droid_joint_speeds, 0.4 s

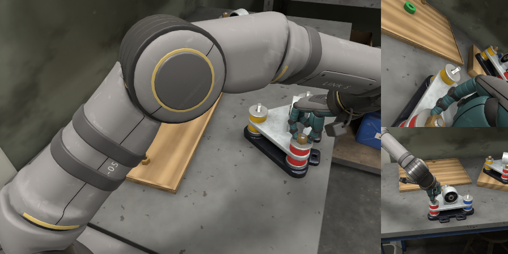R joints 32 44 -18 70 50 80 -113, 481 -251 95, 0 0 -100, 61 79 0, 3, tips 6 28 105, 21 49 105, 5 38 59. Torso joints 531. Base. Camera 12 -246 516, 66 34 -67, 41 -91 -6

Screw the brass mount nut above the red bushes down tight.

[0.00, 0.00, 0.00, 0.00, 0.00, 0.00, 0.00, 1.00, 0.007, 0.003, -0.003, -0.009, 0.002, 0.000, 0.000, 0.000, 0.000, 0.000, 0.000, 0.000, 0.000]
